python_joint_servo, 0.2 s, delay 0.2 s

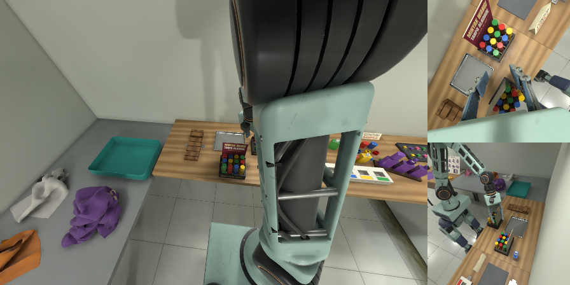R joints -56 19 -51 123 -2 33 54, 474 8 177, 25 -24 -94, -70 -71 0, 60. Torso joints 397. Base. Camera -4 144 680, 65 7 -76, 11 -99 0
arm.servo_j([-0.972, 0.330, -0.886, 2.139, -0.036, 0.571, 0.947])
arm.gripper.move(0.060)
torso.move(0.397)
base.move(0.000, 0.000, 0.000)

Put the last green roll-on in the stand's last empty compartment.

arm.servo_j([-1.013, 0.308, -0.908, 2.141, -0.064, 0.600, 0.982])
